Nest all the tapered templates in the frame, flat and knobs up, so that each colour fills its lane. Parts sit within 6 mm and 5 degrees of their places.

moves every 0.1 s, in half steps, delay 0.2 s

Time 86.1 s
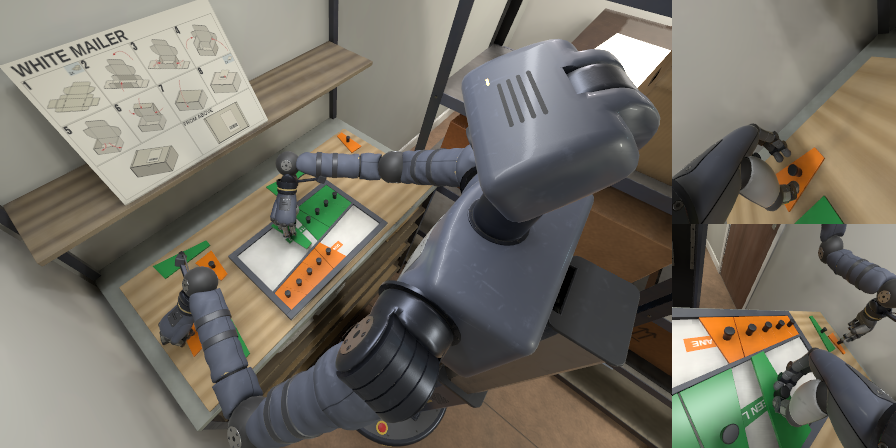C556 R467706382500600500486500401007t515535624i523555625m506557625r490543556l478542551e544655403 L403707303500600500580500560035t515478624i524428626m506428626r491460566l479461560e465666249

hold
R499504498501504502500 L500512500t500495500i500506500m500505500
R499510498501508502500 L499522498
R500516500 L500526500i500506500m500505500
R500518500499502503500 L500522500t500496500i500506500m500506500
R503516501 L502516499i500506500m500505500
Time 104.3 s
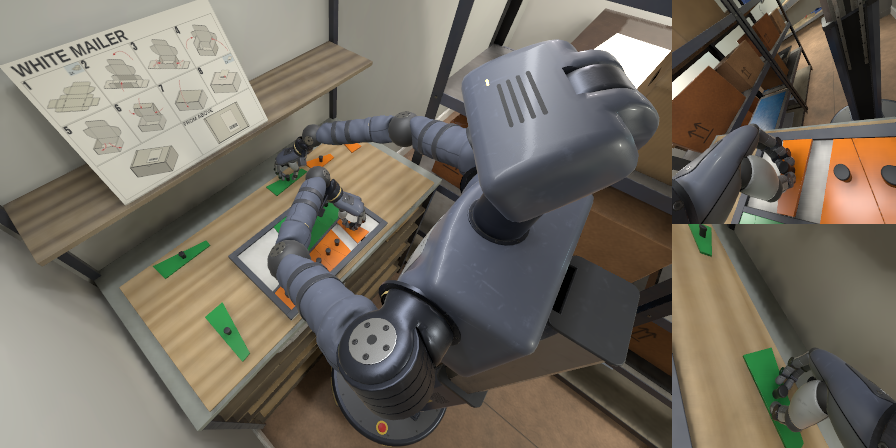C556 R457713447500600500401500514021t515528624i524563626m506564626r491540566l479539560e550636421 L516710390504600497401504514006t515465624i524444625m506443625r490458556l478459551e477648323

R500500500t500504500i500494500m500494500 L479502473
Rt500504500 L477500474
Rt500504500 L482500478
Rt500501500 L490502487
Rt500505498i499496498m500496498l500500499 L497504495t502489496i498508497
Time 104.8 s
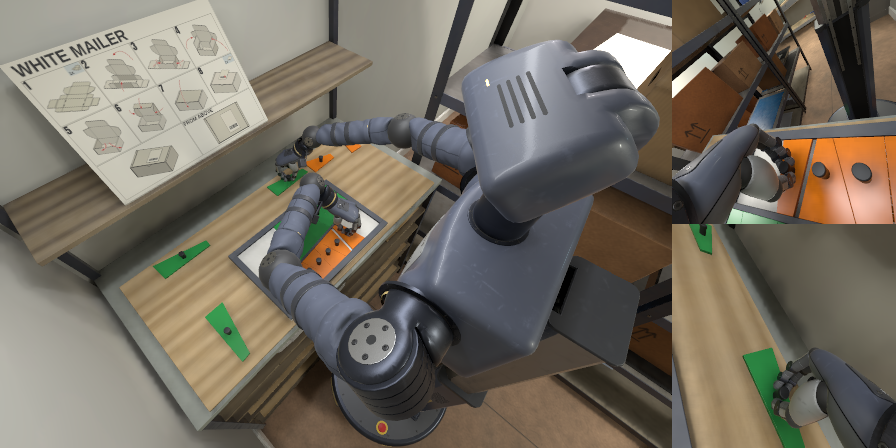C556 R456713447500600500401500514010t515532624i524557626m506557626r491540566l479539560e550636420 L511711384503600497401504514006t515465624i524444625m506443625r490458556l478459551e471649317

Rt501510497i498493498m500494497r500500497l500500497
R500500500t501514495i498493497m499493496l501500497
Rt501513496 Lt502489497
Rt501514496i499493498m499493497r499500497l501501498
Rt502513496l500500498 Lt502492498i498506498m500503499
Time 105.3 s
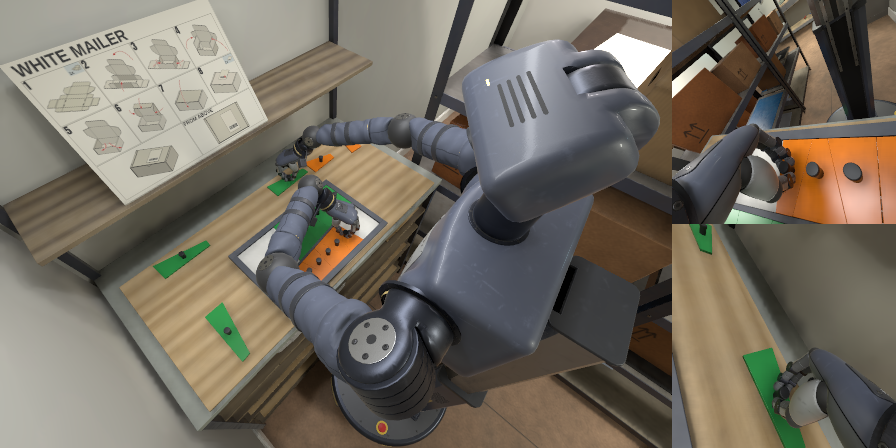C556 R457713447500600500401500514007t515533624i523555625m506555625r491540563l479539557e550636420 L511712383503600497401504514006t515465624i524444625m506443625r490458556l478459551e471650317

Rr500500497l500500498 Lt501497499i499502499m500501499
Rr500501497l500500498 L500500500t500501500i500499500m500499500
Lt500502500i500498500m500498500
Rt501513496r500501497l500501498 L500496500t500503500i500497500m500497500
L500486500t500504500i500496500m500495500e489482504
